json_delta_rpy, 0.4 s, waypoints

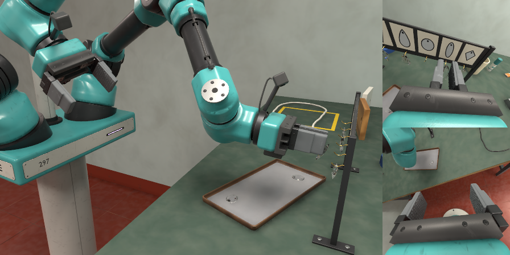R 439 -234 234, 71 9 -69, -7 -98 -19, 94. L 836 -61 151, 99 9 -10, 9 -99 6, 15. Camera 902 -656 377, -47 82 -34, 87 49 0

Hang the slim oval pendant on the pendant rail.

{"right": {"position": {"x": 0.0, "y": 0.1, "z": 0.0}}, "left": {"position": {"x": 6.7, "y": 1.4, "z": -1.6}, "rotation": {"roll": -1.1, "pitch": 10.9, "yaw": -1.0}, "grip": 0.10}}
